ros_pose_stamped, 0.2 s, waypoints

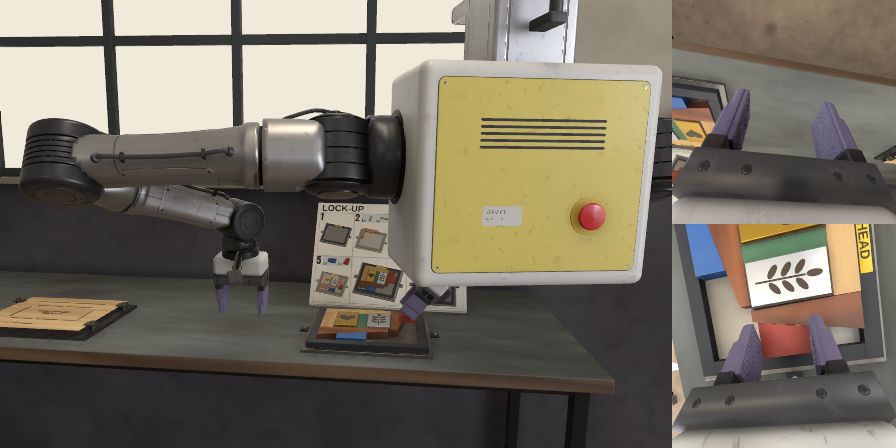R 439 22 917, 13 60 -79, 98 -20 0, 49. L 304 388 973, 11 -2 -99, 21 98 0, 65. Base. Camera -685 307 1288, 98 -10 -15, -10 -100 1
right_pose: {position: {x: 0.4387, y: 0.0216, z: 0.9167}, orientation: {x: -0.733, y: -0.596, z: -0.254, w: 0.205}}
right_gripper: {position: 0.0489}
left_pose: {position: {x: 0.3042, y: 0.3880, z: 0.9735}, orientation: {x: 0.106, y: 0.993, z: -0.006, w: 0.055}}
left_gripper: {position: 0.0654}
base: {forward: 0.0000, left: 0.0000, turn_left: 0.000}

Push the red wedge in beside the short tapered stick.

right_pose: {position: {x: 0.4371, y: 0.0206, z: 0.9010}, orientation: {x: -0.733, y: -0.597, z: -0.253, w: 0.205}}
right_gripper: {position: 0.0389}
left_pose: {position: {x: 0.3043, y: 0.3881, z: 0.9734}, orientation: {x: 0.104, y: 0.993, z: -0.005, w: 0.055}}
base: {forward: 0.0000, left: 0.0002, turn_left: 0.000}
